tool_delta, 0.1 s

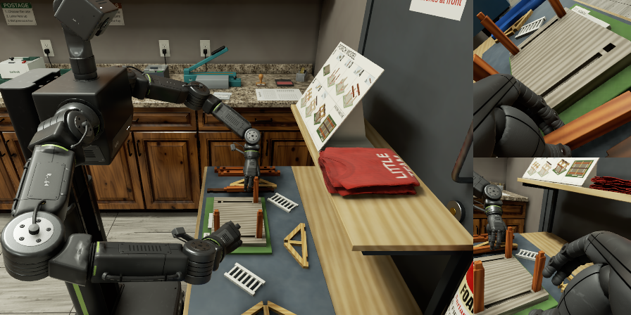R -37 603 636, -14 76 63, 76 -33 56, 34, tips 13 16 105, 20 62 105, 5 63 105, -8 34 56, -18 33 50. L 42 754 1078, -10 99 -4, -5 4 100, 15, tips 11 -24 105, 17 -50 106, 4 -53 105, -8 -34 55, -18 -33 50. Base. Camera 812, 0 50 87, 100 0 0

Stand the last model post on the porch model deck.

R500500500500500500499t500500500i499500500m500501500r500500499l500501501 L501500497500500500485t503485495i500510496m501502500r500500500l500500500 B500500500
